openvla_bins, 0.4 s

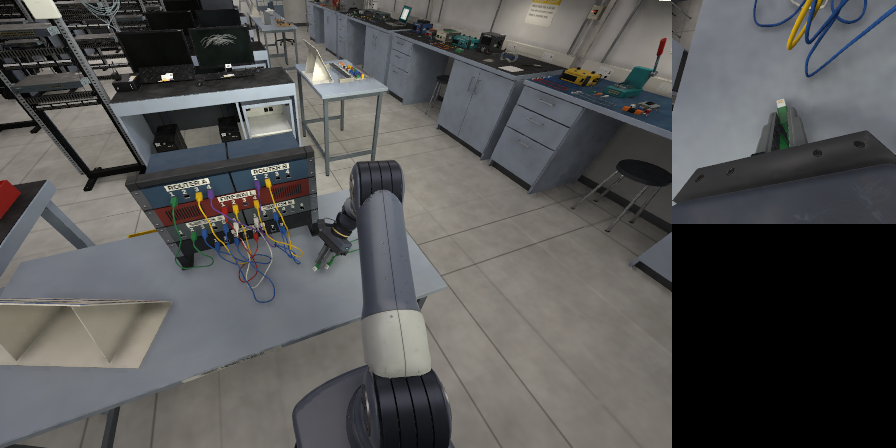R -52 133 902, -51 82 28, -61 -57 55, 14. Base. Head -20 45. Camera 753, 0 -71 -71

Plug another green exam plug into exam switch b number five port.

128 125 125 128 128 128 0 128 128 128 128 128
